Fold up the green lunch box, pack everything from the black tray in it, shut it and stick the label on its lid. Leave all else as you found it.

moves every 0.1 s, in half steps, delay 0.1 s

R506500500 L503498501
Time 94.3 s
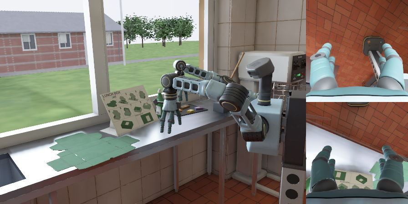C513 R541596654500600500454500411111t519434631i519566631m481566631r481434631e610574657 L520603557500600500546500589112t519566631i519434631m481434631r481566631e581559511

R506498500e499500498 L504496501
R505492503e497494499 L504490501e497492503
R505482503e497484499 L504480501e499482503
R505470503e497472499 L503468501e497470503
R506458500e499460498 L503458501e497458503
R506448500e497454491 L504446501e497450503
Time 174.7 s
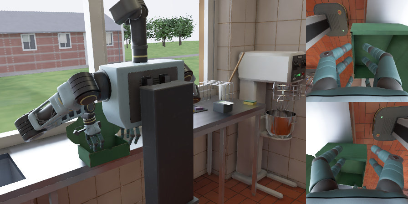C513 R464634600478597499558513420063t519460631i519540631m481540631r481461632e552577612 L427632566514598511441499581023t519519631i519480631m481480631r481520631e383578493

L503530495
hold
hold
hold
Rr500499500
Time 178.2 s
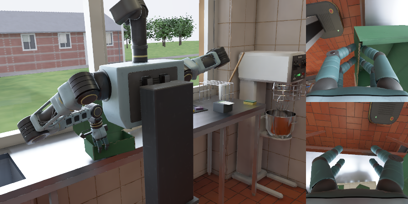C513 R525618629500600500428500431063t519460631i519540631m481540631r481460631e585527598 L433634569508598520449487585000t519505630i519493631m481493630r481506631e384580495

hold
hold
R501500496 L501498496
R503500495
L500498494
hold
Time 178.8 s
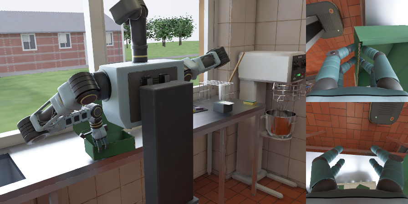C513 R525618629500600500428500431063t519460631i519540631m481540631r481460631e585527598 L433634569509598520449487585000t519505630i519493631m481493630r481506631e384580495

hold
R499498496
hold
hold
B500498501
B499493503
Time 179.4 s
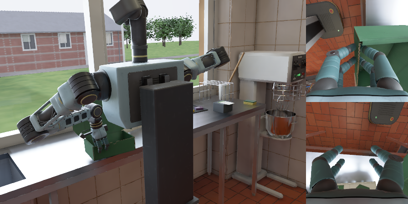C513 R525618629500600500428500430063t519460631i519540631m481540631r481460631e585527598 L433634569509598520449487585000t519505630i519493631m481493630r481506631e384580495

B497488506
B496484508
B496480510
B496475513
B494470515
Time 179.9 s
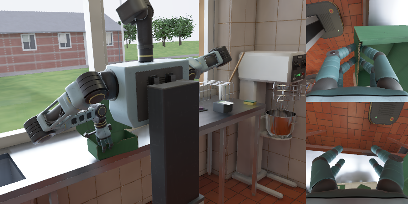C513 R530618634500600500430500428063t519460631i519540631m481540631r481460631e591527606 L440633571508597521446487583000t519505630i519493631m481493630r481506631e393580496

B493466517
B493462519
Lm500531478 B493458521
B492455523
B491451525
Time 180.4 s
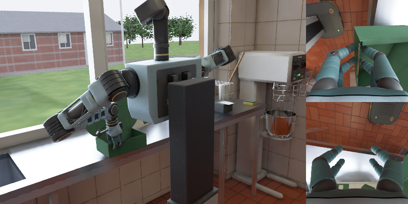C513 R539618646500600500436500423063t519460631i519540631m481540631r481460631e602527623 L454634577506597521440487579000t519505630i519493631m481493630r481506631e413580499

B490448526
B490446527
B490443529
B489441530
L500500500 B489439531
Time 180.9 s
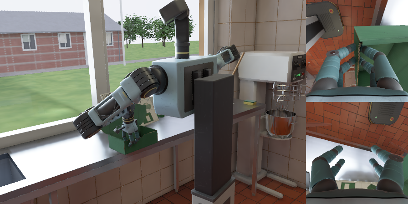C513 R550618665500600500445500417063t519460631i519540631m481540631r481460631e616527649 L473634588504598522432487572000t519505630i519493631m481493630r481506631e441580505

B489437531
B489436532
B489435533
B489435533
B488435533
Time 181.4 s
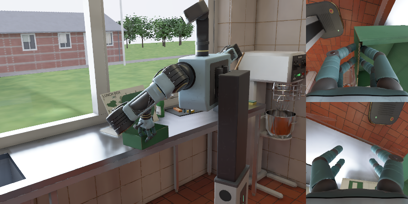C513 R561618689500600500455500411063t519460631i519540631m481540631r481460631e628527680 L494634602501598522424487564000t519505630i519493631m481493630r481506631e472580517

B488435533
B489435532
B489436532
B489438531
B489439531
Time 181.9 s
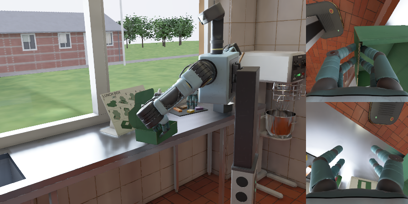C513 R569618714500600500466500406063t519460631i519540631m481540631r481460631e636527713 L513634620499598522417487554000t519505630i519493631m481493630r481506631e502580532

Lt500475483m500531479 B489441530
B490443529
B490446527
B491449525
B491452524
